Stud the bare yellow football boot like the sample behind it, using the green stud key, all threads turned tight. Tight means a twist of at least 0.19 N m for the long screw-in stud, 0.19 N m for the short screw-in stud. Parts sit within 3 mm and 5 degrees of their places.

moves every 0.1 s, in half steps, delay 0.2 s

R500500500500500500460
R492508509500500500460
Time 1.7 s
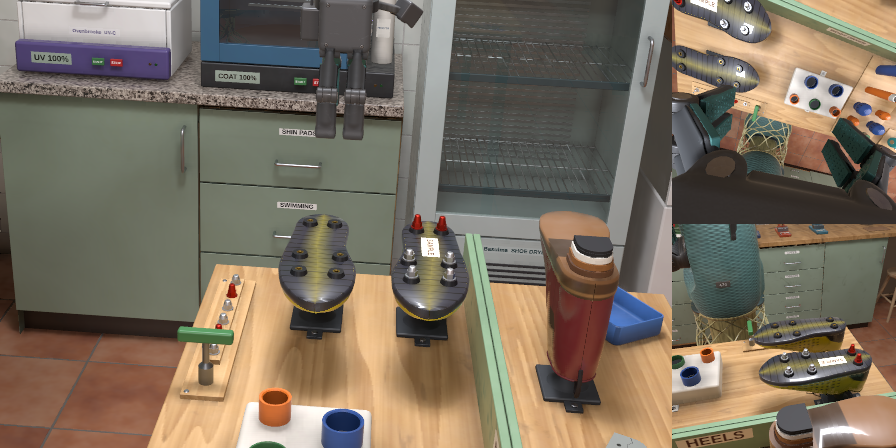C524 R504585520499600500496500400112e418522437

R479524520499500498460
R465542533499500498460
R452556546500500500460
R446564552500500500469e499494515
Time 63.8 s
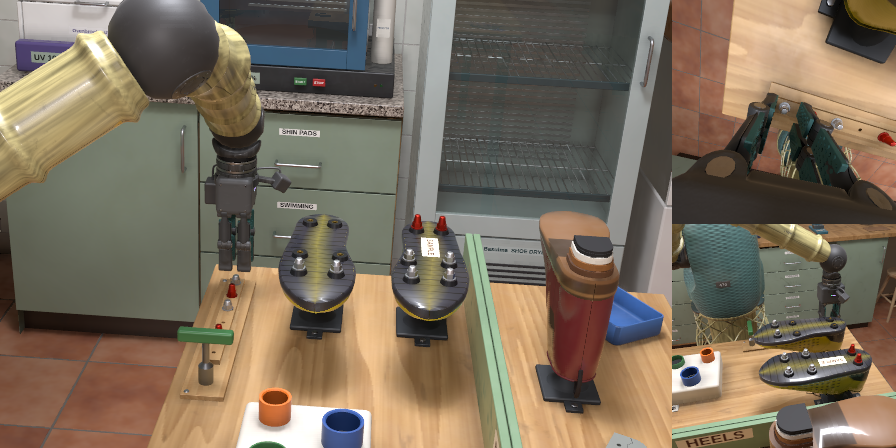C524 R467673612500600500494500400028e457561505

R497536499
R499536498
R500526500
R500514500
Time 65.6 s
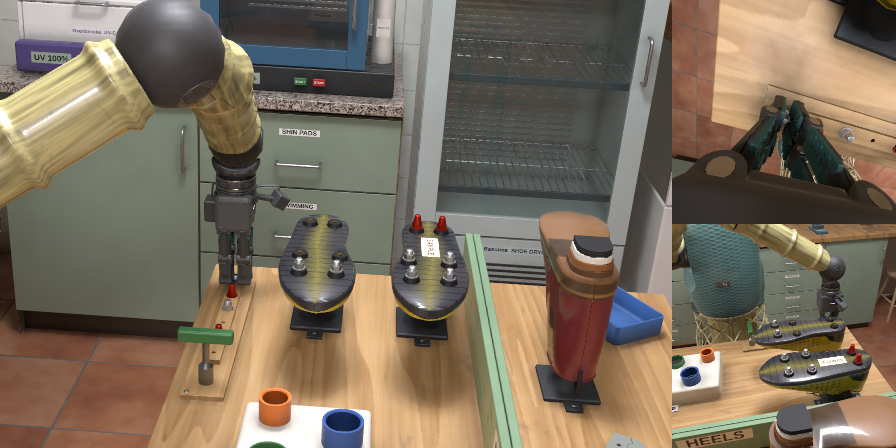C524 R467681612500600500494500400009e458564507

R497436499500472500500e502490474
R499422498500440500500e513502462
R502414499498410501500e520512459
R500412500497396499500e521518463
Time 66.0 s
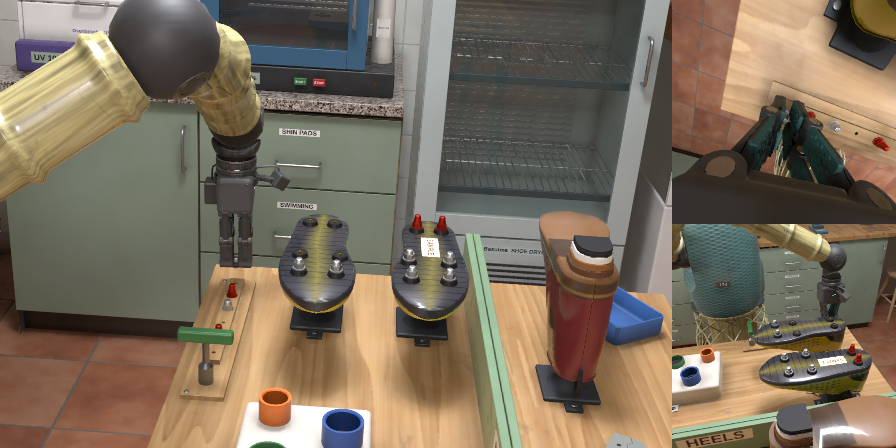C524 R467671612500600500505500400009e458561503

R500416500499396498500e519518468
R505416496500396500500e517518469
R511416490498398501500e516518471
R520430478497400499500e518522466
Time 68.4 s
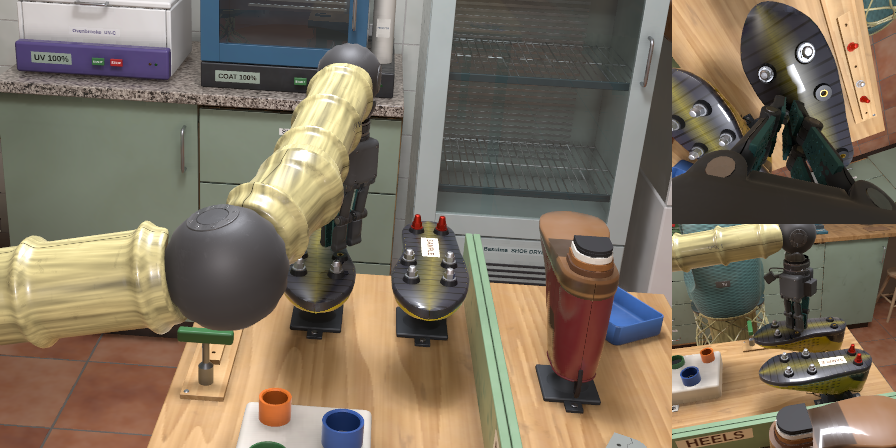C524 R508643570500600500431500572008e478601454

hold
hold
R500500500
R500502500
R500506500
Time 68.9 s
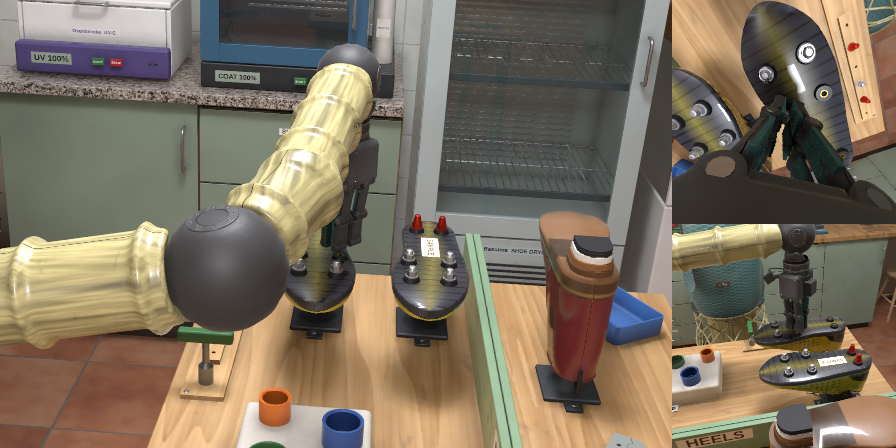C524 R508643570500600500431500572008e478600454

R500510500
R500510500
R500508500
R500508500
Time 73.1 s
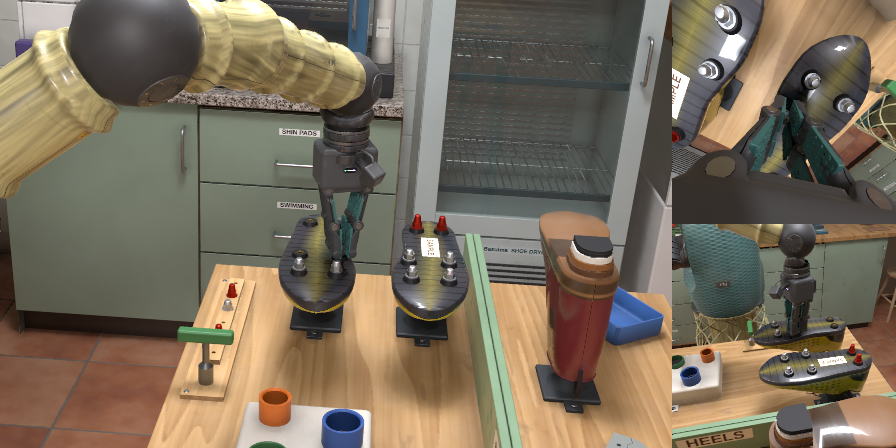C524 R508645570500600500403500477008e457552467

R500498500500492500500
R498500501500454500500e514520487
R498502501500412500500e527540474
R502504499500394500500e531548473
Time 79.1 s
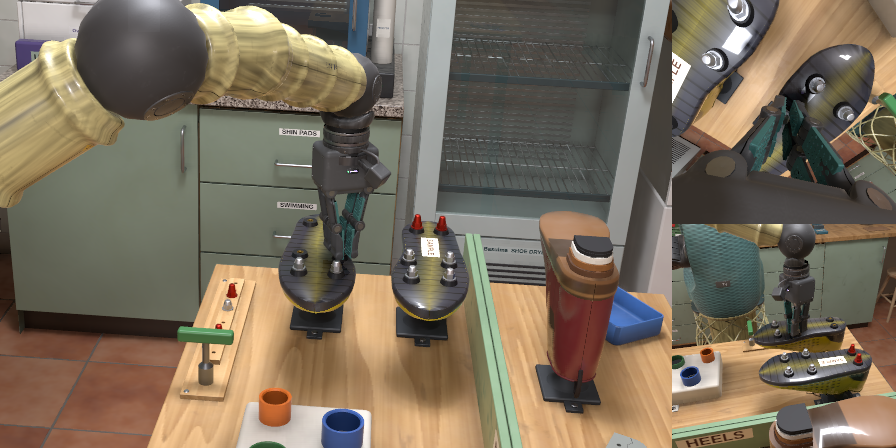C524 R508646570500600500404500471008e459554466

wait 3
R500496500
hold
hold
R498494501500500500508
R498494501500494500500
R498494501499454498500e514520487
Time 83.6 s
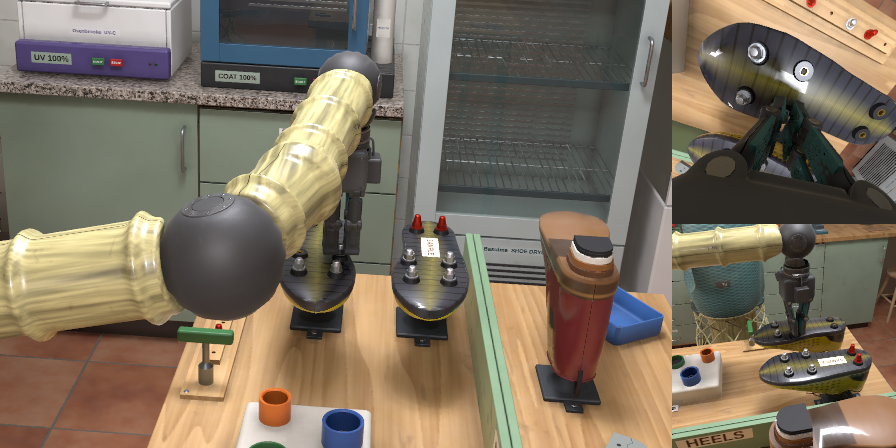C524 R508645570500600500505500600009e478598454

R500500500500604500500
R500500500500604500500e492472503
R501500502500602500500e492476503
R500500500500604500500e491472503
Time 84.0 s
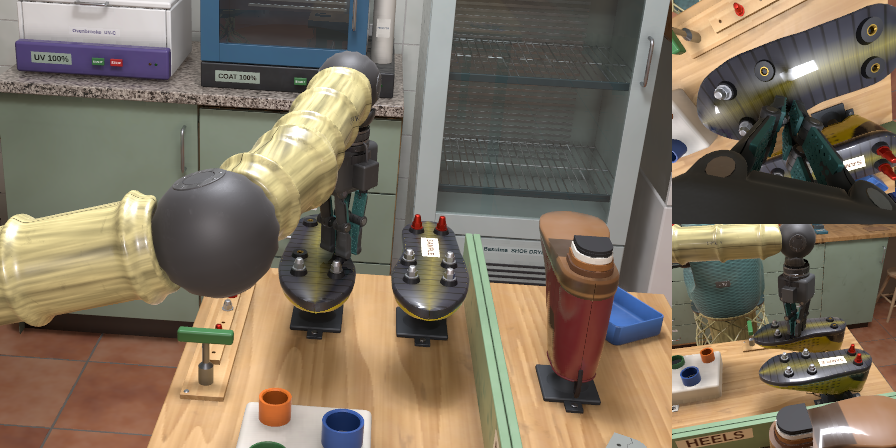C524 R508645570500600500574500567008e476592454

R500498500500604500500e491470503
R500498500500604500500
R500498500502604499500e489468504
R500498500500602500500
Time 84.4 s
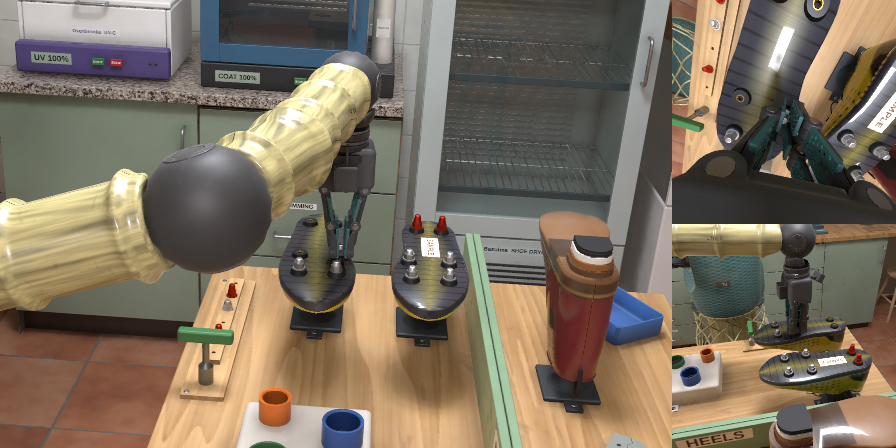C524 R508645570500600500600500494008e474586455

R500498500501604502500e486464509
R501498502500604500500e485466507
R500498500500604500500
R500498500500604500500e482460510
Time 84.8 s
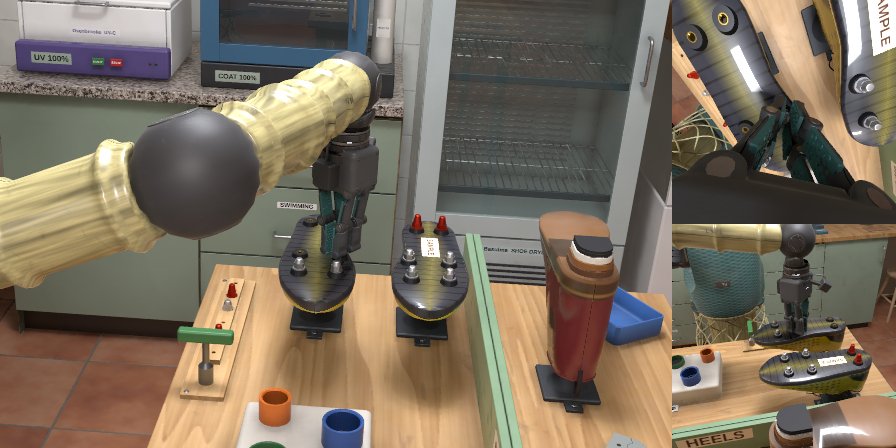C524 R508645570500600500566500425008e471578456

R500498500500604500500e483462512
R500498500500606500500e480458515
R500498500500608500500e478456516
R500498500500608500500e477456518
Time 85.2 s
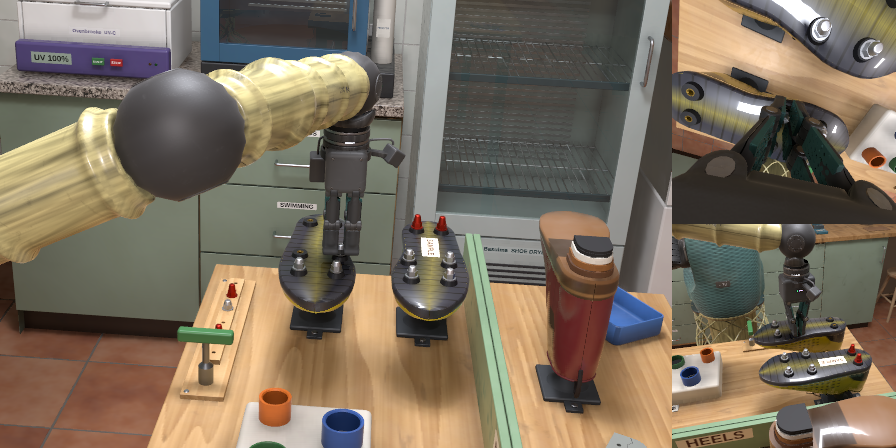C524 R508645570500600500492500400008e468570458

R500498500500608500500
R498498501500608500500e470452525
R499498503500604500500e473456526
R500498500500570500500
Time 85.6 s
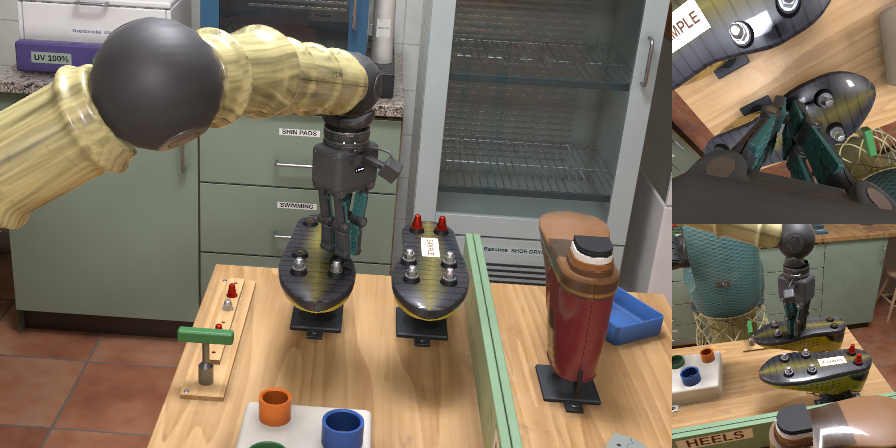C524 R508645570500600500421500439008e462560462

R500498500499528498500
hold
R500498500500500500500
R500498500500500500508
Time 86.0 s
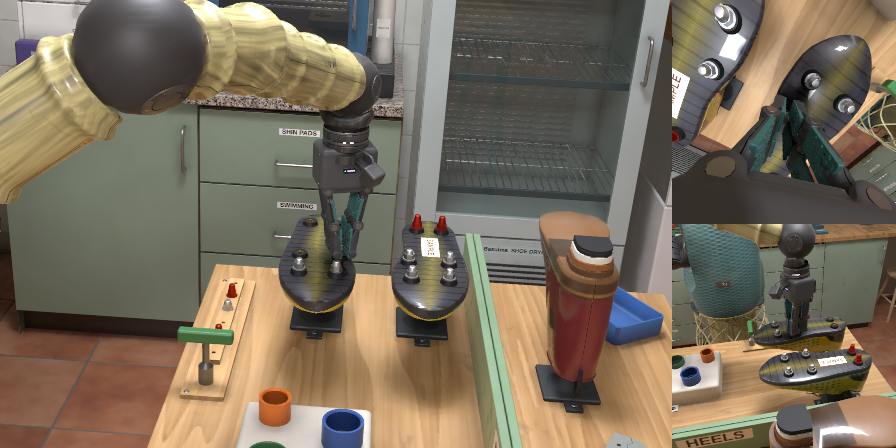C524 R508646570500600500403500477008e458553466

hold
R498498501500496500500
R498500501500462500500e513522489
R500502500498420501500e526542478
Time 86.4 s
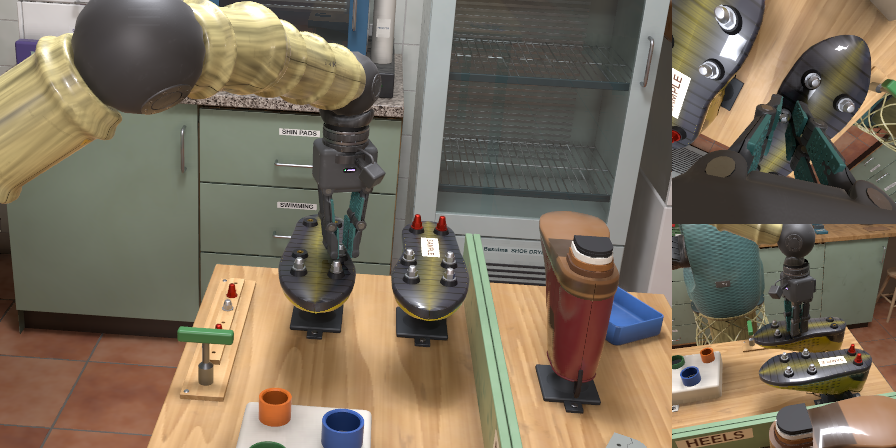C524 R508645570500600500403500477017e458553466

R502502499498396501500e530548475
R501500502500392500500e528546476
R499500503500392500500e526546478
R500500500499392498500e525546481
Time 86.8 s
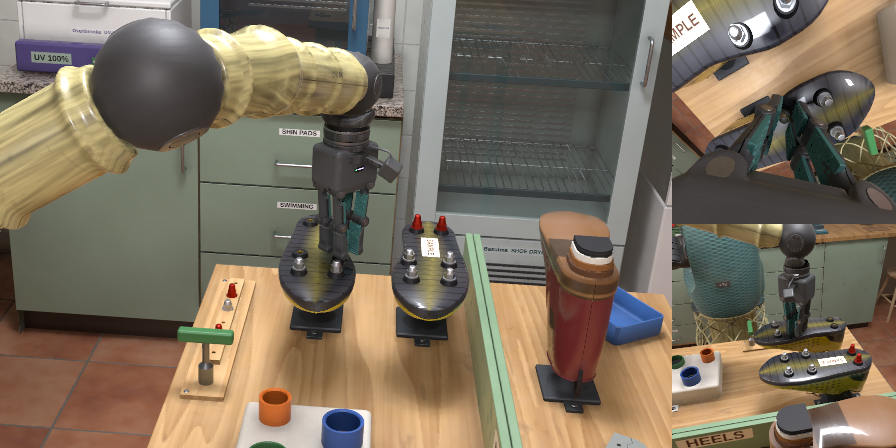C524 R508645570500600500434500425017e462560462

R500500500499392498500
R500500500500394500500e519542487
R498500501498396501500e521546489
R500502500497396499500
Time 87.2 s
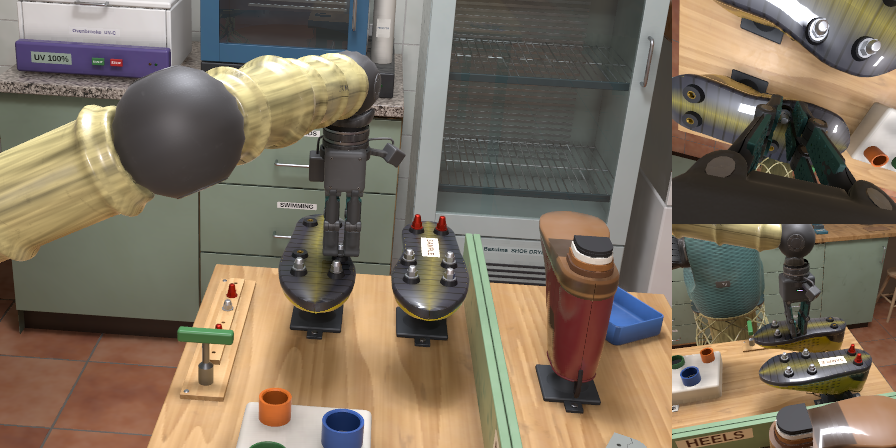C524 R508645570500600500510500401017e467569458

R500500500499396498500e516536492
R498500501500396500500
R502502499500396500500e515540493
R500500500497398499500
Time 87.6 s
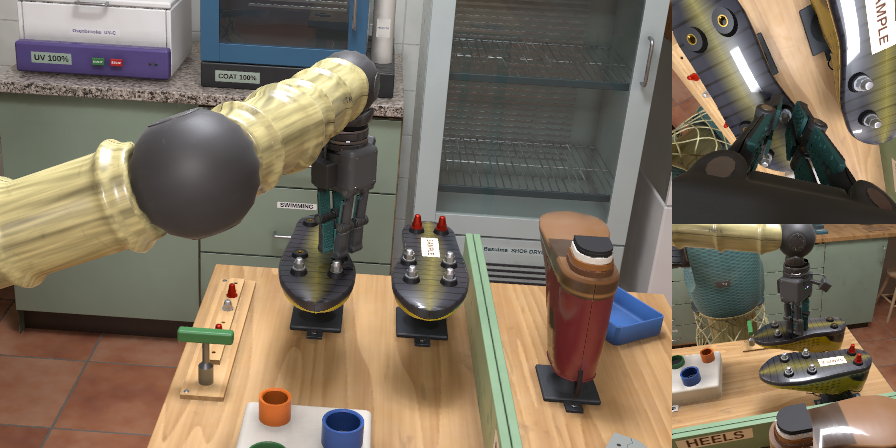C524 R508645570500600500578500438017e471578456

R498500501498398501500e512532498
R499498503500396500500e513538496
R502502499500396500500
R500500500499396498500e508526497
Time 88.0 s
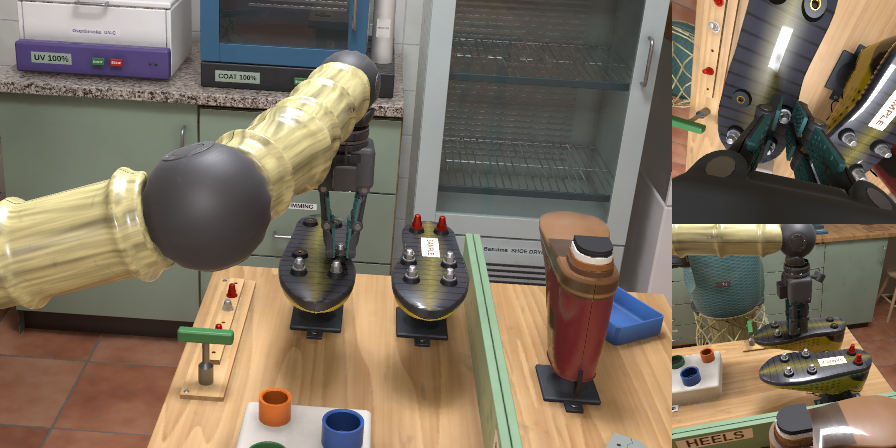C524 R508645570500600500599500512017e474586455

R498498501499396498500e510532499
R500500500500398500500e509528501
R500502500498396501500e507526502
R498500501499396498500e507524502
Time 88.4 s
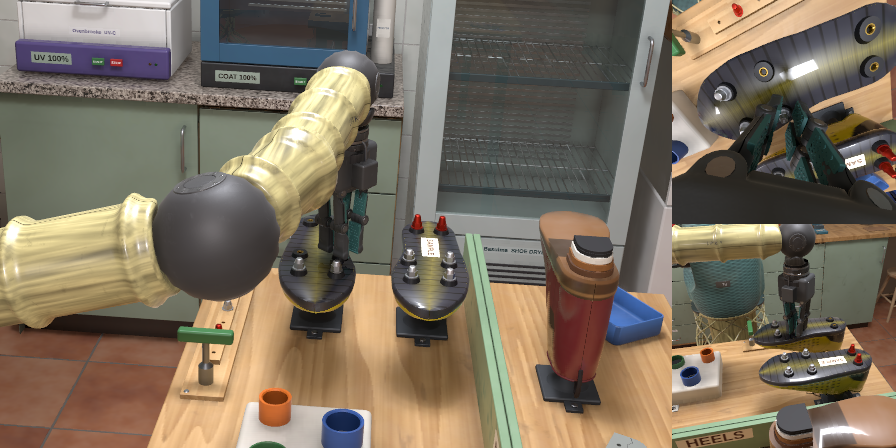C524 R508645570500600500561500579017e476592454

R499500503499396498500e506524500
R500500500500396500500e507524502
R500502500498396501500e506522504
R500500500500398500490e505520503
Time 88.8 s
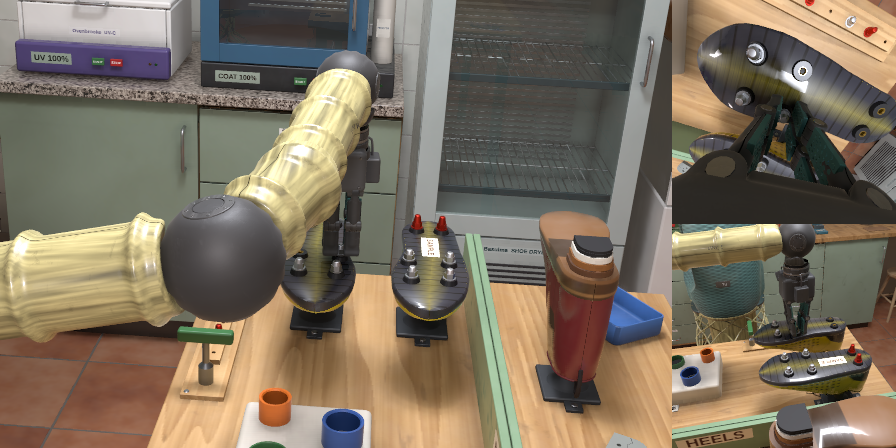C524 R508645570500600500486500599017e478598454

R498500501500428500500
R500498500499472498500
hold
hold
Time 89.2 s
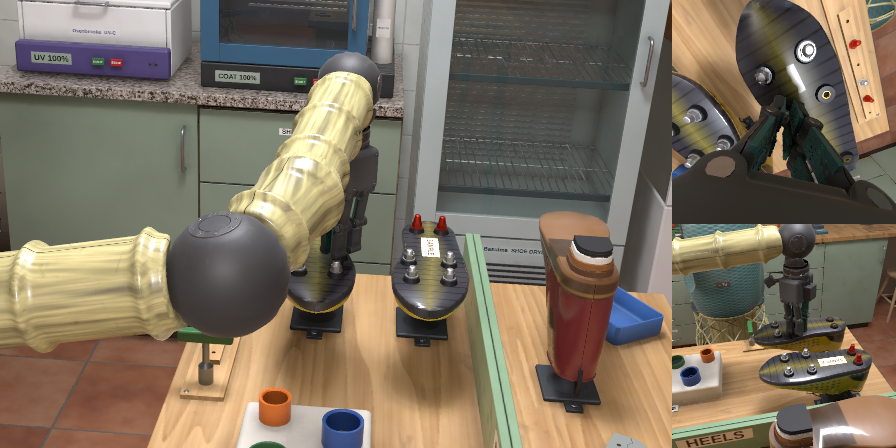C524 R508646570500600500432500573009e479602454

R500498500501530502497e500500500
R500498500501574502500e498492501
R500498500500598500500e496482499
R500498500500602500500
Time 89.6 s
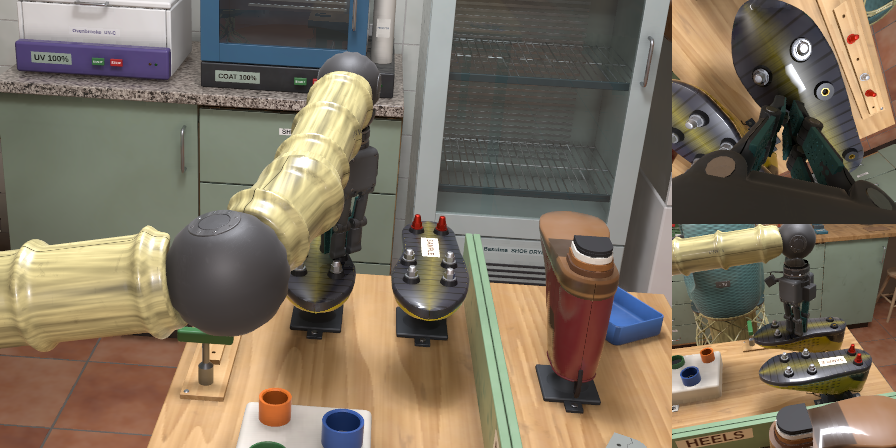C524 R508646570499600500445500583009e479602454

R500498500500602500500e494474502
R500498500500602500500e496482499
R500498500500602500500
R500498500500604500500e492472501
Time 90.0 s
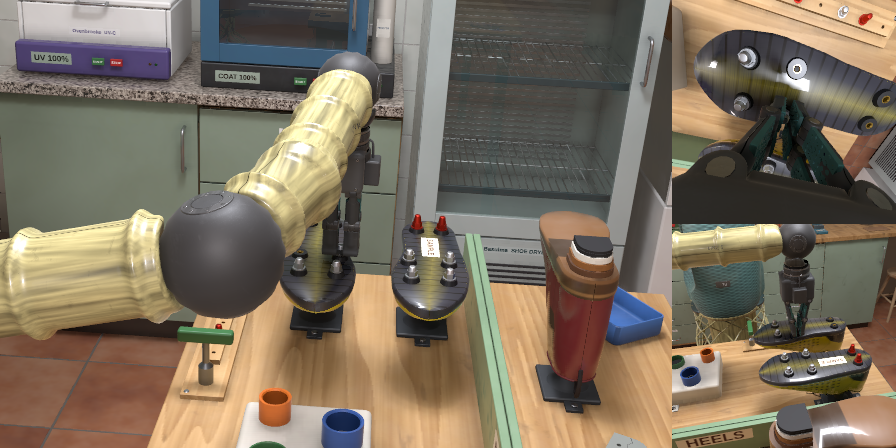C524 R508646570500600500519500598008e477597454

R500498500500604500500e493478498
R500498500500602500500
R500498500500602500500e491470503
R500498500500602500500e492476501
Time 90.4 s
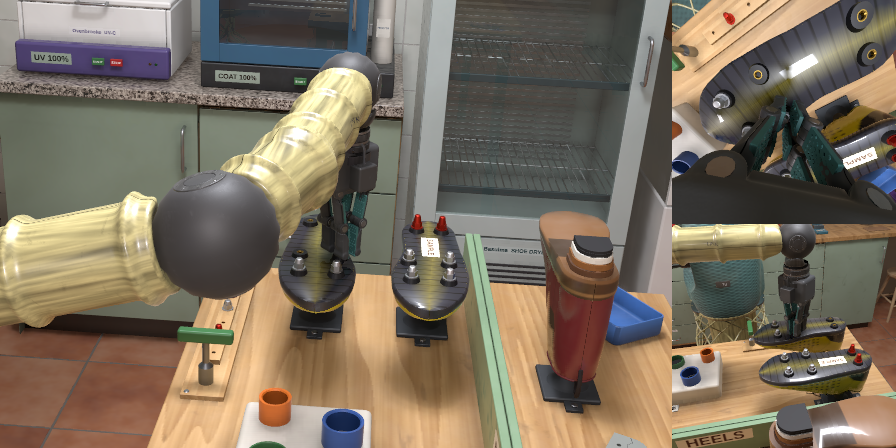C524 R508646570499600500583500556008e476592454

R500498500500604500500
R500498500500604500500e489466504
R500498500500602500500
R500498500500602500500e487466506
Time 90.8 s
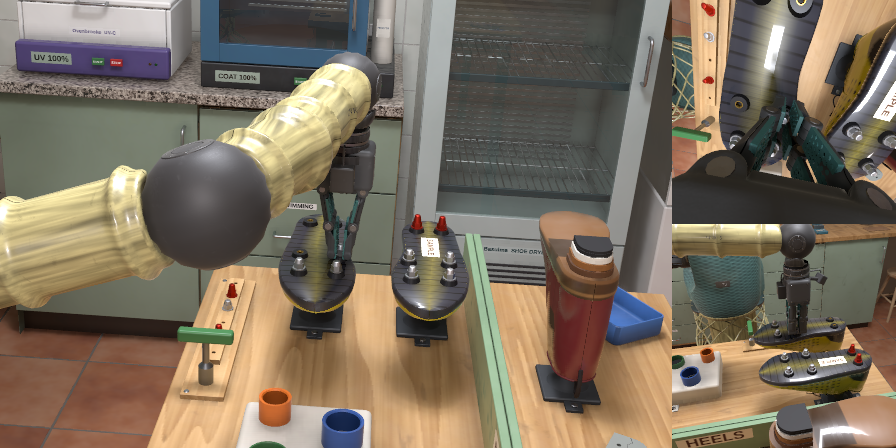C524 R508646570500600500598500481008e474585455

R500498500500604500500e487468506
R500498500500604500500e486466509
R500498500500606500500
R500498500500606500500e481458513
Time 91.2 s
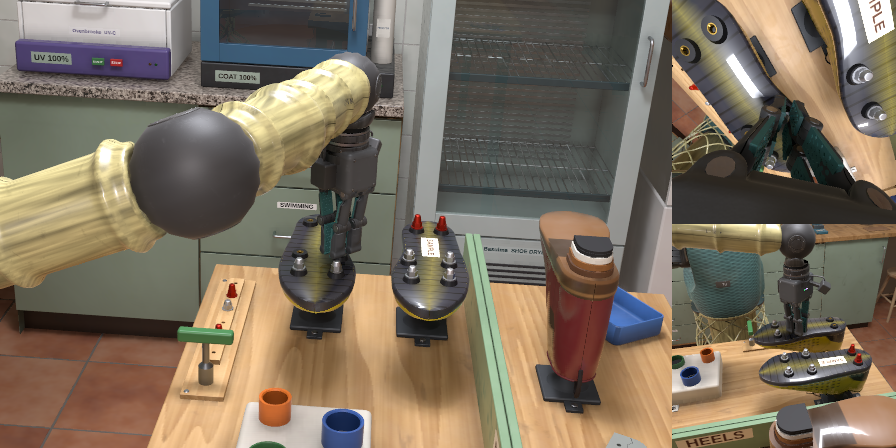C524 R508646570500600500556500417008e471578456

R500498500500606500500e481462513
R500498500500608500500e480458515
R500498500500608500500
R500498500500608500500e475454519
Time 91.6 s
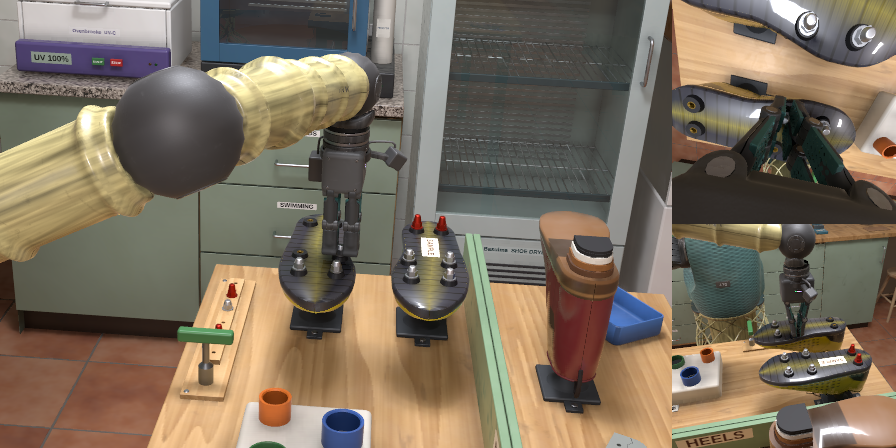C524 R508646570500600500478500402008e467569458

R500498500500608500500
R500498500500606500500e472454524
R498498501500578500500
R500498500500540500508
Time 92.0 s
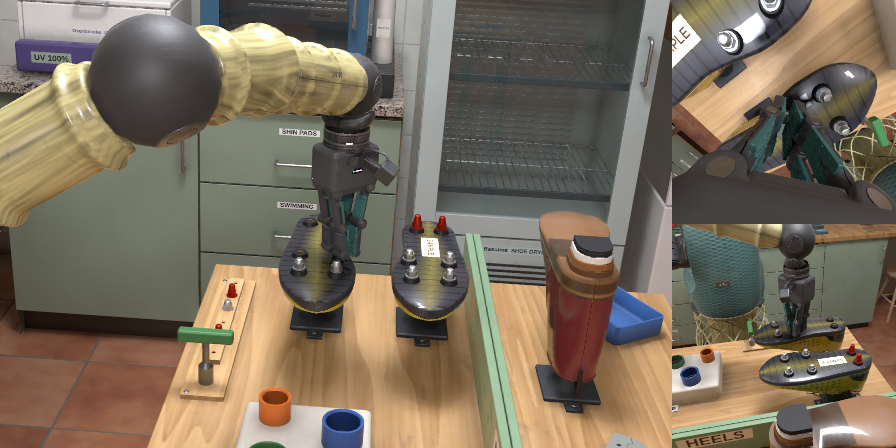C524 R508646570500600500413500450008e462559463

R500498500500514500500
R499498503499504498500
R498498501
hold
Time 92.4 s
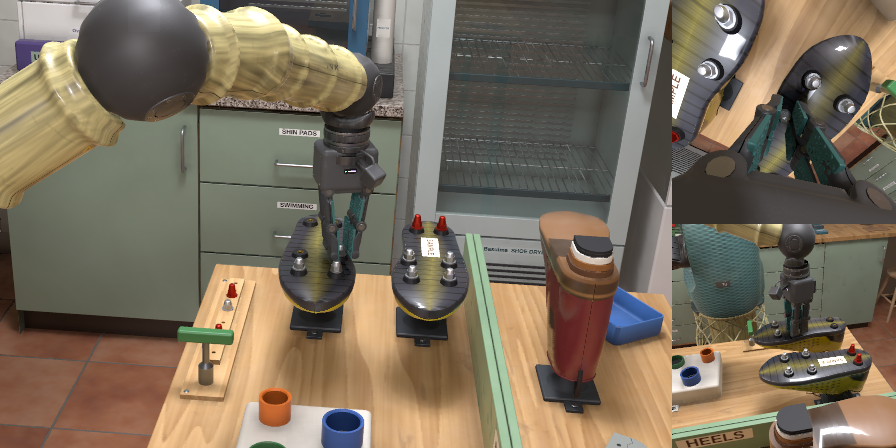C524 R508646570500600500403500477017e459554465

hold
hold
R501500502
hold
R500500500
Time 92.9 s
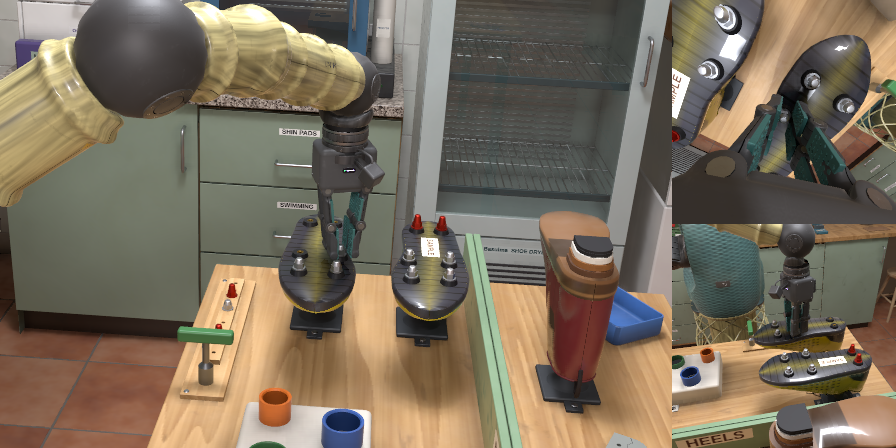C524 R508645570500600500403500477017e458554466

hold
hold
R500500500
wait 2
R500482500e500500494
R498462501500498500511
R491450503500488500500
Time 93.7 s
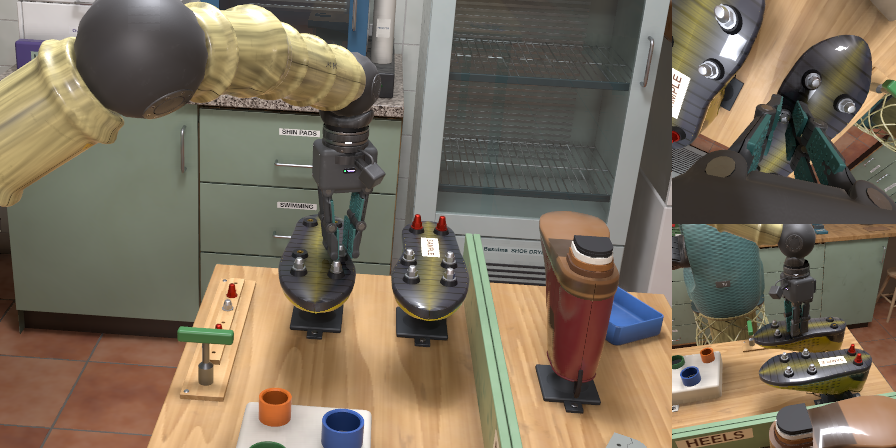C524 R508646570500600500403500477017e458554466

R476448510500476500500
R449466525500464500500e494492500
R422486537498456501500e497498505
R407498544498452501500e498498511
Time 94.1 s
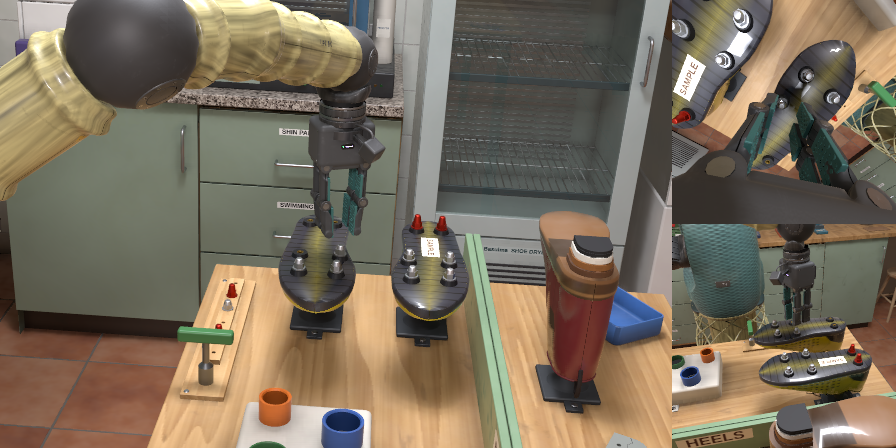C524 R506636571500600500405501468028e456551465

R406498547500450500500e499498515
R407500544500450500500e500500519
R409508543501452502500e503504522
R417528541501452502500e511514526
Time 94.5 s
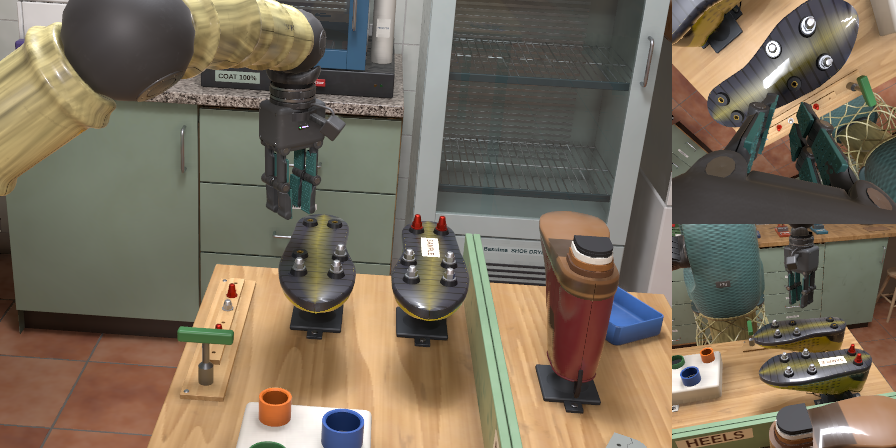C524 R487634580501600500423501436028e455550467

R429552534500450500500e522528526
R456578521500450500500e532546521
R482594508501452502500e539558514
R494600502501454502500e540564512
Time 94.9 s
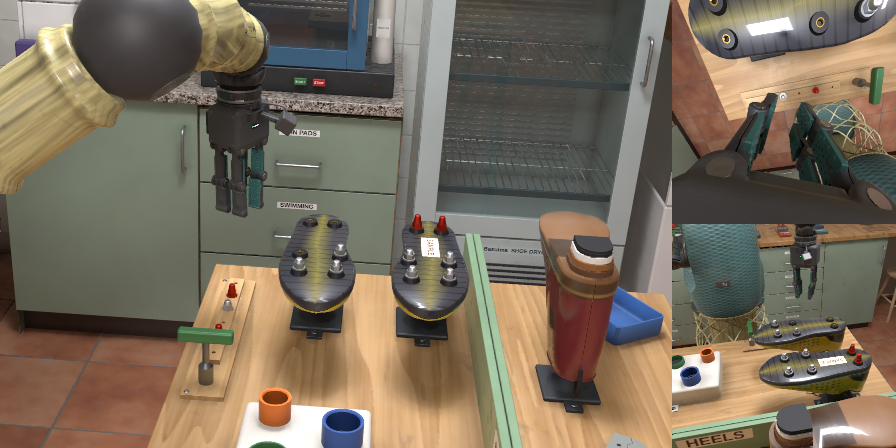C524 R468640588501600500452500412028e458553472

R498594501500456500500e535560511
R501580502500468500500e527550510
R500566500500482500500e520538510
R500550500e513526508
